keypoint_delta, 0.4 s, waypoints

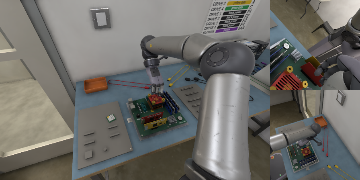R 92 365 390, 0 100 1, 25 1 -97, 17, tips 14 18 90, 14 59 91, 5 36 62, -9 34 55. Base. Head -30 42. Camera 477, 0 67 74, 100 0 0

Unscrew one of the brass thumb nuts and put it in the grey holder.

R497514493530500487474500509t500505499i501493498m500500500r500500500 B501501500
